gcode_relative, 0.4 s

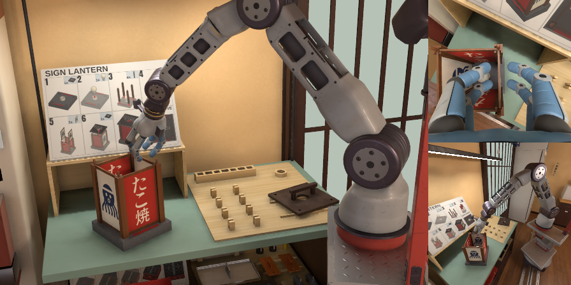R 891 -244 1043, 38 -27 -89, -59 -81 -1, 28, tips 18 -22 147, 18 22 147, -18 22 147, -18 -22 147. Base. Camera 371 1147 1621, 20 -91 -36, -98 -20 -3

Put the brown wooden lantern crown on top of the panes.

G91 G1 X-52.8 Y-38.8 Z18.5 A-0.2 B-1.4 C8.8 S30.3
